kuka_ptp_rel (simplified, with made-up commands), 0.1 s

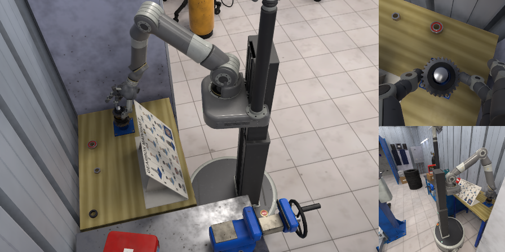R joints 13 48 -17 116 -69 -45 136, 608 -138 136, 49 27 -83, 50 -87 1, 68, tips 0 -49 175, 30 96 176, 0 43 174, -30 95 177. Torso joints 922. Base. Camera 199 1192 1513, 2 -65 -76, -100 3 -6

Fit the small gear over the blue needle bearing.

PTP_REL {A1 -0.28, A2 0.06, A3 0.18, A4 0.49, A5 2.17, A6 0.84, A7 -1.24}
GRIP(53.2)
